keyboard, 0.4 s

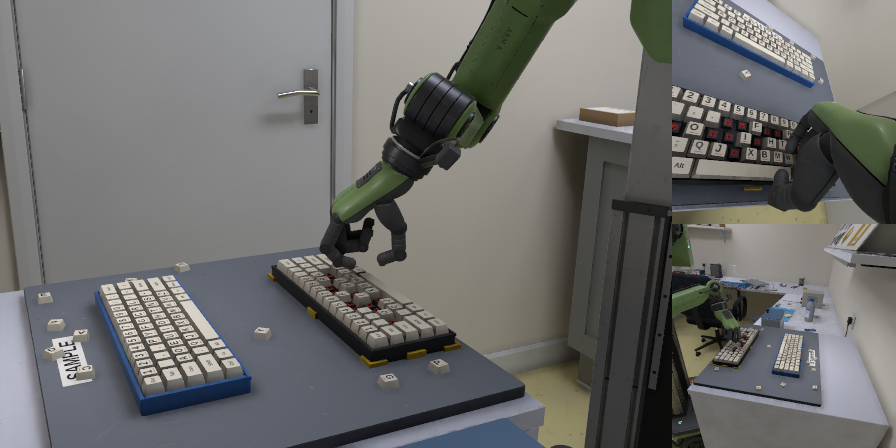R 43 310 878, 11 99 9, -99 11 1, 14, tips 17 27 107, 17 68 109, 6 43 74, -10 40 66. Base. Camera 364, 0 28 96, 100 -1 0

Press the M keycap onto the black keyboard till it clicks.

> d5 f4 w1 k1 q2 x1 index 0 -1 -1
